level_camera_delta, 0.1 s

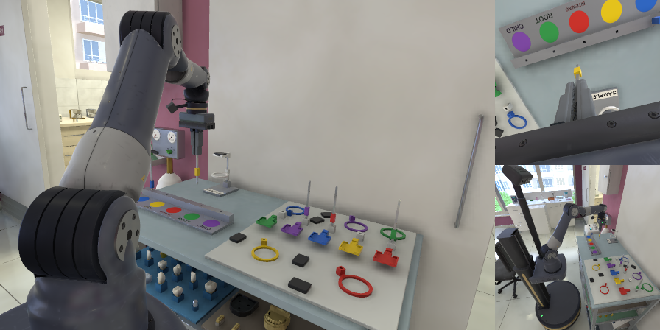R -154 189 926, 1 100 -1, -84 1 55, 4. Base. Camera 383, 1 24 97, 100 -4 0

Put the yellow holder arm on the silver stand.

R447504514500500501496
